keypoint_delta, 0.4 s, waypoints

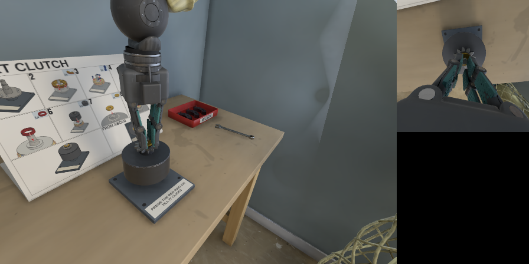R -92 222 348, 0 100 0, 87 0 49, 12. Camera 375, 5 50 86, 100 -10 0

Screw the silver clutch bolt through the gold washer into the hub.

R489501499503499527498499473
